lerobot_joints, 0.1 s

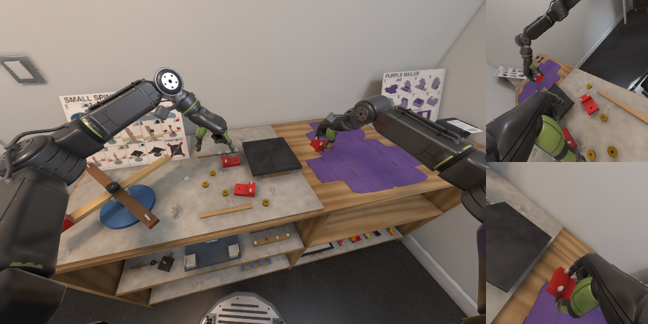R joints 85 47 -79 74 77 -60 14, 641 -281 119, 0 0 -100, 97 26 0, 26, tips 15 19 124, 15 74 125, 6 45 63, -10 42 56, -22 41 51. L joints 88 37 -73 80 113 -80 -47, 514 114 180, 0 0 -100, 2 100 0, 72, tips 15 12 123, 15 -106 124, 6 -44 75, -10 -41 65, -22 -39 59. Torso joints 384. Base. Head 3 44. Camera 106 4 517, 72 4 -69, 5 -100 0
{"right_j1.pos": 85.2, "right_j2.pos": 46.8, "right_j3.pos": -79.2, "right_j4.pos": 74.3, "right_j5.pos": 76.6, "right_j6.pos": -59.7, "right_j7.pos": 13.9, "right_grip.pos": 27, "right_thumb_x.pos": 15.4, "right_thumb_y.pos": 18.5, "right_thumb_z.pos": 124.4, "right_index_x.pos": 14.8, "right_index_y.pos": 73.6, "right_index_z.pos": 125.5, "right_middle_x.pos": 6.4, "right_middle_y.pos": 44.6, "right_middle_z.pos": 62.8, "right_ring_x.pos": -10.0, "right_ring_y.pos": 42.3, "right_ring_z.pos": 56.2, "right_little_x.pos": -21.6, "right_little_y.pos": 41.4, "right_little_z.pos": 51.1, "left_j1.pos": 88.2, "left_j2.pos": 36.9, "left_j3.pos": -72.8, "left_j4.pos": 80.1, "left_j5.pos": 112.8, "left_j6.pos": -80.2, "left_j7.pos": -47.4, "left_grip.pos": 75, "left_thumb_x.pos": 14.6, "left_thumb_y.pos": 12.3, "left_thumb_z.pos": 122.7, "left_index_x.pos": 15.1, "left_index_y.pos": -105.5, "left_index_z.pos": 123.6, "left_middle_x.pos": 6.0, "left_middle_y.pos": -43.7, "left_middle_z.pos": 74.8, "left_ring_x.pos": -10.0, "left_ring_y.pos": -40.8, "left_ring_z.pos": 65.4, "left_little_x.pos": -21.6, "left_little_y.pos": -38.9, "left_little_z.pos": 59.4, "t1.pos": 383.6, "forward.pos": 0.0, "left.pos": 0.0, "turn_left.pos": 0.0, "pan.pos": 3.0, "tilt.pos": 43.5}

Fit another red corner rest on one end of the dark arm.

{"right_j1.pos": 85.3, "right_j2.pos": 46.8, "right_j3.pos": -79.2, "right_j4.pos": 74.3, "right_j5.pos": 76.6, "right_j6.pos": -59.8, "right_j7.pos": 13.9, "right_grip.pos": 11, "right_thumb_x.pos": 17.1, "right_thumb_y.pos": 39.4, "right_thumb_z.pos": 119.5, "right_index_x.pos": 18.1, "right_index_y.pos": 52.7, "right_index_z.pos": 120.5, "right_middle_x.pos": 6.4, "right_middle_y.pos": 44.7, "right_middle_z.pos": 62.8, "right_ring_x.pos": -10.5, "right_ring_y.pos": 41.8, "right_ring_z.pos": 56.6, "right_little_x.pos": -21.2, "right_little_y.pos": 41.4, "right_little_z.pos": 51.0, "left_j1.pos": 88.3, "left_j2.pos": 36.9, "left_j3.pos": -73.0, "left_j4.pos": 80.8, "left_j5.pos": 112.4, "left_j6.pos": -79.5, "left_j7.pos": -45.9, "left_grip.pos": 62, "left_thumb_x.pos": 14.6, "left_thumb_y.pos": -0.7, "left_thumb_z.pos": 124.7, "left_index_x.pos": 15.1, "left_index_y.pos": -93.5, "left_index_z.pos": 125.6, "left_middle_x.pos": 6.2, "left_middle_y.pos": -43.3, "left_middle_z.pos": 74.1, "left_ring_x.pos": -10.0, "left_ring_y.pos": -40.8, "left_ring_z.pos": 65.5, "left_little_x.pos": -20.8, "left_little_y.pos": -39.6, "left_little_z.pos": 59.6, "t1.pos": 383.7, "forward.pos": 0.0, "left.pos": 0.0, "turn_left.pos": 0.0, "pan.pos": 3.1, "tilt.pos": 43.5}
